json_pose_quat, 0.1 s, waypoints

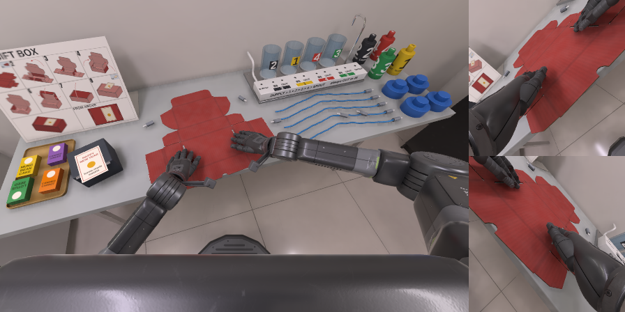R 437 -59 845, 6 5 -100, 78 62 8, 28, tips 55 104 75, 27 140 101, 4 153 103, -18 145 98, -39 120 89. L 346 159 843, 8 1 -100, -99 -11 -8, 28, tips 55 -104 75, 26 -141 100, 4 -153 101, -17 -145 97, -39 -119 90. Base. Head 0 58. Camera 60 0 1456, 53 0 -85, 0 -100 0
{"right": {"position": [0.437, -0.059, 0.845], "rotation": [0.018, 0.434, 0.900, 0.034], "gripper": 0.028, "thumb": [0.055, 0.104, 0.075], "index": [0.027, 0.140, 0.101], "middle": [0.004, 0.153, 0.103], "ring": [-0.018, 0.145, 0.098], "little": [-0.039, 0.120, 0.089]}, "left": {"position": [0.346, 0.159, 0.843], "rotation": [0.030, -0.745, 0.665, -0.024], "gripper": 0.028, "thumb": [0.055, -0.104, 0.075], "index": [0.026, -0.141, 0.100], "middle": [0.004, -0.153, 0.101], "ring": [-0.017, -0.145, 0.097], "little": [-0.039, -0.119, 0.090]}, "base": [0.000, 0.000, 0.000], "head": [0.000, 1.013]}

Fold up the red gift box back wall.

{"right": {"position": [0.417, -0.064, 0.838], "rotation": [0.017, 0.435, 0.900, 0.032], "gripper": 0.027, "thumb": [0.056, 0.105, 0.074], "index": [0.027, 0.144, 0.096], "middle": [0.004, 0.154, 0.101], "little": [-0.040, 0.122, 0.085]}, "left": {"position": [0.335, 0.158, 0.837], "rotation": [0.026, -0.734, 0.678, -0.026], "index": [0.027, -0.144, 0.096], "middle": [0.005, -0.153, 0.102], "ring": [-0.017, -0.146, 0.096], "little": [-0.040, -0.122, 0.086]}, "head": [-0.004, 1.002]}
